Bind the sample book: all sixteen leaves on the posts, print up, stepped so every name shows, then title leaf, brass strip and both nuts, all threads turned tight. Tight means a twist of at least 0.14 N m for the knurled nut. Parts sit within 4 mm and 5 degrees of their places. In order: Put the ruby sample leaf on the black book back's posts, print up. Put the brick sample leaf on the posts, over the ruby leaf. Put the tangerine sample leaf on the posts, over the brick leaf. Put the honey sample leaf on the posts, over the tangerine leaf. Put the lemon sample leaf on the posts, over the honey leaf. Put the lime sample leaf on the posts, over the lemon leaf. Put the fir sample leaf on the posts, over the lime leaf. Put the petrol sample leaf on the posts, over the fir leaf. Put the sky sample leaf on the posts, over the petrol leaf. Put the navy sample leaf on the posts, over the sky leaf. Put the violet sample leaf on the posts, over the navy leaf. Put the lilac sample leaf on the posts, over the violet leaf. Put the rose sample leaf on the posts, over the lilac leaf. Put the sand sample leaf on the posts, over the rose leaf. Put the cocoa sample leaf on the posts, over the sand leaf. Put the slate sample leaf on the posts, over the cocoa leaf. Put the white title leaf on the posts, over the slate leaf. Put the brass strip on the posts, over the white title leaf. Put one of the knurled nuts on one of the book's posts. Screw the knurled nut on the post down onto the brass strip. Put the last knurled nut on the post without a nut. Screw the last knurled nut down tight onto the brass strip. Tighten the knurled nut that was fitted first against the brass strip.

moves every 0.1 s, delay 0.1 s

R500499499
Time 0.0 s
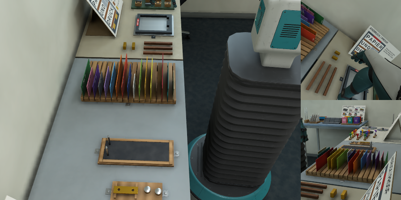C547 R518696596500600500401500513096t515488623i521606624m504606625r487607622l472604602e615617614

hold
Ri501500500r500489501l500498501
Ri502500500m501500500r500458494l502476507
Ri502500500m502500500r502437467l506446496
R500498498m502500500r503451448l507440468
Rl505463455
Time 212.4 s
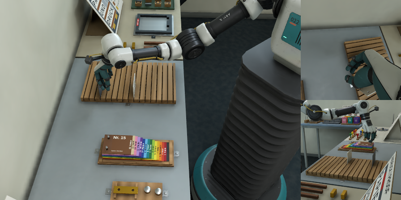C547 R452724480515594469431533565010t515535625i523559626m506559626r490540566l479539559e541681493

R482504553510468516500
R486509547508470516500
R491513538505473515500
R495514529503477514500
R499513519502481511500
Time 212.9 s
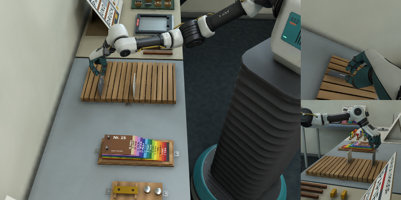C547 R443729505501599489402503522010t515535625i523559626m506560626r490540566l479539560e546685516

R502511512501486508500
R502506506500492505500
hold
hold
hold
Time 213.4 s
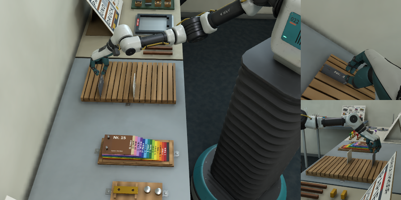C547 R442733510493599490400493505010t515535625i523559626m506560626r490540566l479539560e550687526

hold
R502503500
R502507500
R502509499
R501509499
R501508499
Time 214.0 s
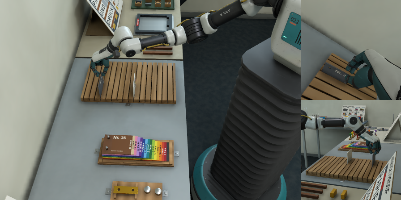C547 R442736510493599489400493505010t515535625i523559626m506560626r490540566l479539560e551687525

R501506500
hold
hold
hold
R502498499t500506500i500494500m500494500
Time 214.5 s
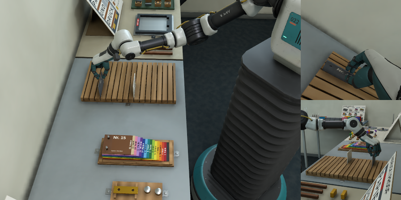C547 R442739510493599489400493505010t515535625i523559626m506560626r490540566l479539560e550688523

hold
Rt500506500i500493500m500494500
Rt500503499i500497499m500498499
Rt501511496i499494497m499495497r500500498l500500498
Rt502518492i498492496m499492495r500500497l501500497
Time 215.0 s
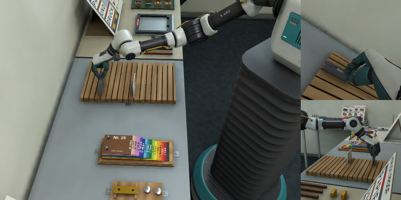C547 R442739510493599489400493505000t515539625i524554626m507554626r490540566l479539560e551688523

R501493500t503520491i498490496m499491495r500500497
R502483500t503520492r500500497l501501497
R501471497r500500497
R501463492501500499500i497490496r500500497l500500498
R500460478500500498500r500500497l500500498
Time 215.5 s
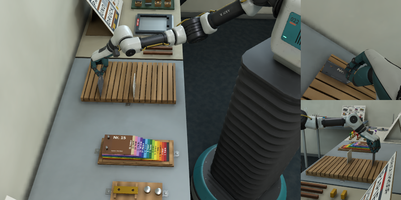C547 R442732509493599490400493505000t515541624i525553626m506554625r490540561l479540555e550687526

R500460461500499497500
R500466449500503496500r500501497l500501498
R501472445500509493500
R505479449500517489500
R513486456499525484500r500501499l500501499
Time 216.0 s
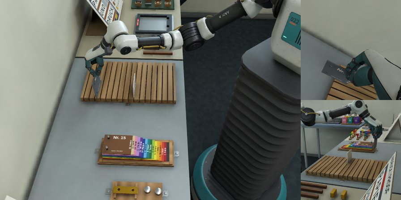C547 R442716488500599489401502513000t515541624i524553626m506554625r490541557l478541552e544685511

R520492462498530481500
R525497465496531480500
R527501466494530480500r499502499
R529505465492530480500
R529507465489530481500
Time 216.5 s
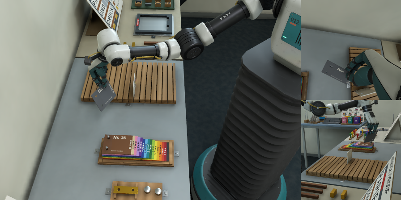C547 R453714467525594475426535558000t515541624i524553626m506554625r490542556l478541551e538675485

R528510465487529482500
R526513466484528483500
R525516467482527484500
R523519468479527485500
R520521470478527487500
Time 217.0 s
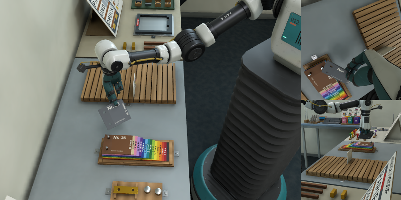C547 R466720448528573437477568569000t515541624i524553626m506554625r490543556l478542551e538672479

R516523473476526490500
R513524475475525492500
R510523480476523495500
R507520485478520497500t502519492i497489495
R505517490481516499500
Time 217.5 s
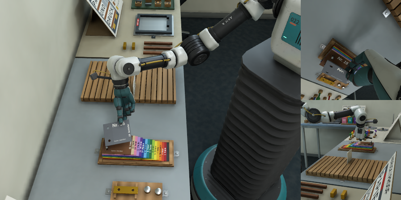C547 R472732433502537407513592537000t515541624i524553626m506554625r490543556l478542551e546686489

R503513493484512500500
R502508496489508500500
R501503499
R501500500498501501500
hold
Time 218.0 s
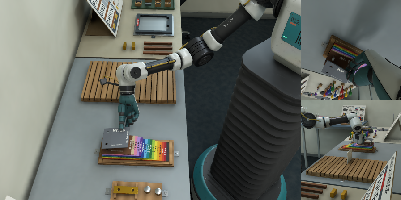C547 R472736430488519402519597516000t515541624i524553625m506554625r490543556l478542551e552693496

hold
R501501500
R500505500
R500506499
R501505499
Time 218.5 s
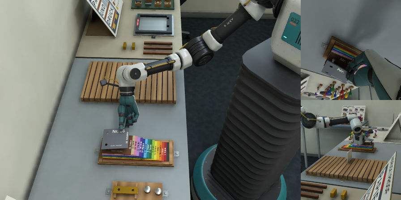C547 R471738430488518402518597516000t515541624i524553625m506554625r490543556l478542551e552693496

R502505500
R502505500501500500500
R502505500
R501504500
R501503500
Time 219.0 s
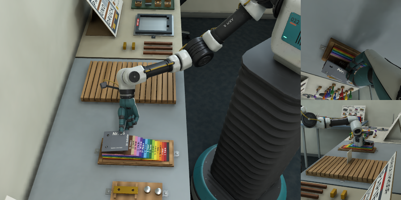C547 R472742430488519402518597516000t515541624i524553625m506554625r490543556l478542551e552692494

hold
hold
hold
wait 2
R502499500506499501500t502516493i498491496m500494497
R502499499512499502500t502514495i498492497m500495498
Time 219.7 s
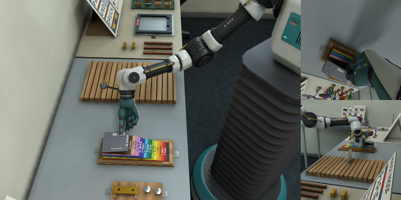C547 R471742430488519403518597516000t515541624i524553625m506553625r490543556l478542551e551692494

R502498498516499503500t502513495i498493497m500496498
R502498498516499503500t502512496i498494498
R501498498516499503500t502511496
R501497498516500502500t502510497i499494498
R502497498517500502500m499495498
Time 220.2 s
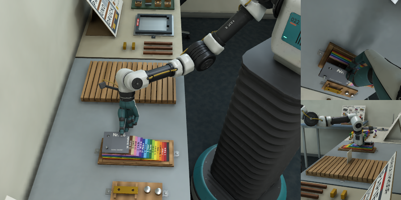C547 R472743430489542410514590540000t514540624i523553625m507554626r490543556l478542551e552692486

R502497498517500503500t502509497
R502496497515500503500
R502497497513500502500
R502497498509500501500
hold
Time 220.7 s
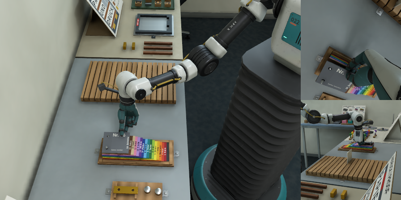C547 R472743430487564424510577563000t515540624i524554626m506555626r490543556l478542551e553688476

hold
hold
hold
hold
R501500500
hold
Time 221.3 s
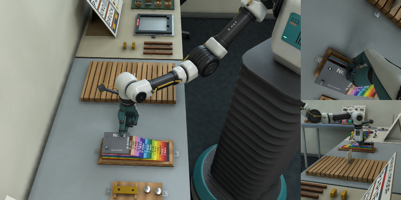C547 R472744429487567427511575566000t515540624i524554626m506555626r490543556l478542551e553688475

hold
hold
R502497500t501504499i499496499m500497499
R502496501t501500500i500499500m500499500
R502496503t500498500i500502500m500502500
R502498505t500496500i500504500m500504500
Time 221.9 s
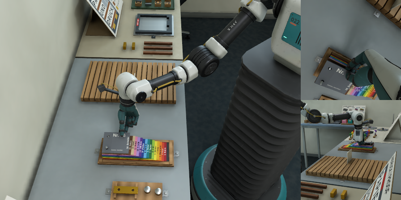C547 R472744430487567427511574566001t515539624i525555626m506555627r490543556l478542551e553688475

R508503508m500504499
R513509509i500503500
R512510506i500502500r500499502l500500501
R506507501i499501499l500499504
R503503498t500499500i499500499r500498506l500499503
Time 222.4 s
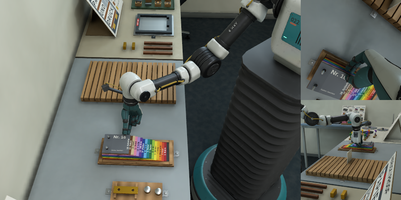C547 R475747433487567427511574566009t515536624i525560626m506560626r490543556l478542552e556692478

R504501497r500499504l501497504
Rl501498503
R503498500500499500500r500500502
R503491505502495500500r500500502
R502482512505489501500r500500502l501501501
